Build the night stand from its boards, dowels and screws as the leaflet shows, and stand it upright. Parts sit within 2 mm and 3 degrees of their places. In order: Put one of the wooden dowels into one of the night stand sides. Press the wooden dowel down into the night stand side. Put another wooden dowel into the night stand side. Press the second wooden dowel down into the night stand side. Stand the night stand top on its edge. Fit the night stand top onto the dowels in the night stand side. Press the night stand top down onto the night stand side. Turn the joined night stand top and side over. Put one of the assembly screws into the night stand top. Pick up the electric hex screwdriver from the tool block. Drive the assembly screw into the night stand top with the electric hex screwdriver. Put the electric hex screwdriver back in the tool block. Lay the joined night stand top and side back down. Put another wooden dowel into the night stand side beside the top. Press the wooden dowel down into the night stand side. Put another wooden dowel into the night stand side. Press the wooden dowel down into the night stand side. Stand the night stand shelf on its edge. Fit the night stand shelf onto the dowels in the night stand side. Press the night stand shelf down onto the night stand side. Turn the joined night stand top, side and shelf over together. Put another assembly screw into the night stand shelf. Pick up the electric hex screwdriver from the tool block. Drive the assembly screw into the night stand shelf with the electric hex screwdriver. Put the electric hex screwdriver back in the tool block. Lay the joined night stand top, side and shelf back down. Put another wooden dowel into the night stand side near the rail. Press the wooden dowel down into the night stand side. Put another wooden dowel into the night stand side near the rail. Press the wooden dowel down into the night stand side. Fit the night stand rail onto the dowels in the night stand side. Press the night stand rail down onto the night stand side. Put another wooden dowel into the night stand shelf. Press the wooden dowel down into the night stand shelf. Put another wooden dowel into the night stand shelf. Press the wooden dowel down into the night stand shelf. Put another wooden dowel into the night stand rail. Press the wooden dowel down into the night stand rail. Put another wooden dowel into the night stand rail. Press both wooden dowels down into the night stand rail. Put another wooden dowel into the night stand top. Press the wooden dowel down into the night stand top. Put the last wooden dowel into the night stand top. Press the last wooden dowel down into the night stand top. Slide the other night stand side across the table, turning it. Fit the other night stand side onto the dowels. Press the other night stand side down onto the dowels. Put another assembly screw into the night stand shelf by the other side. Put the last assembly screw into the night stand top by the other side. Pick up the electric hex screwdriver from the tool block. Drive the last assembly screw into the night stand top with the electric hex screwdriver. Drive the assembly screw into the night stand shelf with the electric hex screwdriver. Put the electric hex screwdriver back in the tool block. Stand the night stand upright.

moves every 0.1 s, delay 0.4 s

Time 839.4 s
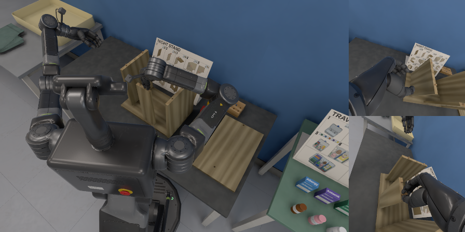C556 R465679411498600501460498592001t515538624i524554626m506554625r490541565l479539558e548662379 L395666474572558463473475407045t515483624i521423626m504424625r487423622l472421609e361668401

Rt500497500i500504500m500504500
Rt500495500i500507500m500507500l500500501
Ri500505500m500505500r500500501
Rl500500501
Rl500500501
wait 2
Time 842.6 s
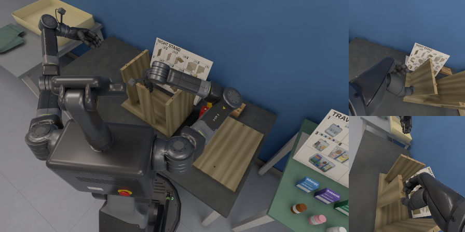C556 R468679409496600505461494592015t515531624i523561624m506562625r490541565l479539559e552664376 L394666474572558463473475407045t515483624i521423626m504424625r487423622l472421609e361668401

hold
R504523495i500503501
R503524495
R503525495
R504527496
R504527495
R504527495i500503501
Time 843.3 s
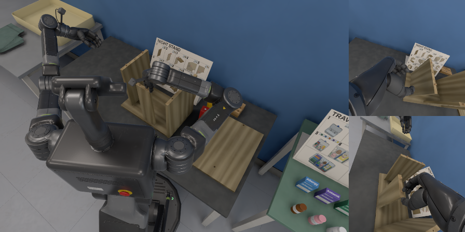C556 R468679409496600505461494592015t515531624i524562626m506562625r490541565l479539559e552664376 L395666474572558463473475407045t515483624i521423626m504424625r487423622l472421609e361668401

R502500501500500500500t500501500i500502501
hold
hold
Ri500498499
hold
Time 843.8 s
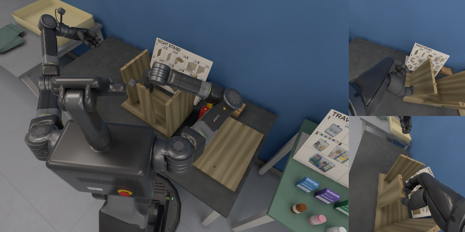C556 R468680409496600506461493592016t515531624i524562625m506562625r490541565l479539559e552664375 L394666474572558463473475407045t515483624i521423626m504424625r487423622l472421609e361668401

hold
Ri500498499
Ri500498499
hold
Ri500498500
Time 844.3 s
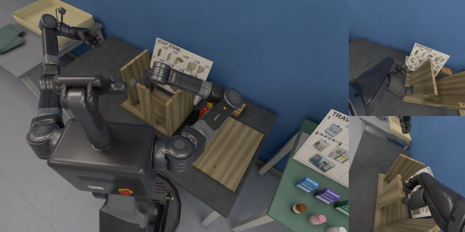C556 R468680410496600506461493592015t515532624i524563626m506562625r490541565l479539559e552664375 L395666474572558463473475407045t515483624i521423626m504424625r487423622l472421609e361668401

hold
R500496498498500499500i500499500
R499492499496500497500
R494489502496500497500
R489490505496500497500
R483494509i500501500
R480498512
